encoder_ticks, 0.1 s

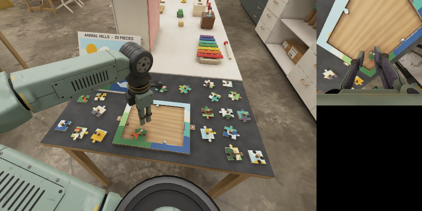R joints -88 108 81 129 70 85 7, 561 120 73, -1 0 -100, -76 -65 0, 26. Torso joints 582. Base. Camera 233 12 529, 65 10 -75, 15 -99 0
1052,3282,2973,3521,2845,3017,2124,26,582,0,0,2048

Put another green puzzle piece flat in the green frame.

1153,3290,3015,3418,2857,3011,2092,26,582,0,0,2048
